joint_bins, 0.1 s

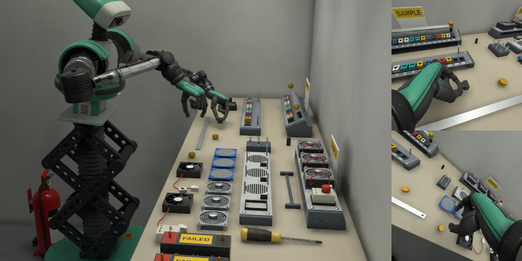R joints 87 81 -73 129 65 -73 52, 463 -267 1023, 1 0 -100, 100 -1 1, 22, tips 15 21 124, 15 73 125, 6 43 74, -10 40 66, -21 39 59. L joints 66 56 -75 111 49 -40 78, 537 84 906, 3 -57 -82, -100 -4 -1, 3, tips 15 -34 124, 17 -59 125, 7 -45 63, -10 -43 56, -22 -41 51. Torso joints 258. Base. Camera 652 -1946 1509, -11 95 -31, 99 11 -1

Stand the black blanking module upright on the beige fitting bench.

128 128 128 128 128 128 128 59 128 128 128 128 128 128 128 128 128 128 128 128 128 128 128 124 128 128 126 126 135 128 0 128 128 128 128 128 128 128 128 128 128 128 128 128 128 128 128 128 128 128
